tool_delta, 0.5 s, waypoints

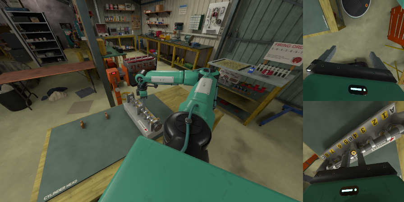R -61 483 593, 0 100 0, 20 0 -98, 22. L -419 90 -223, 1 100 0, 17 -1 -98, 110. Base. Head -66 38. Camera 665, 0 62 78, 100 0 0

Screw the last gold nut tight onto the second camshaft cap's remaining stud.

R499501458500500500500 L500500500 B500500500 E500500
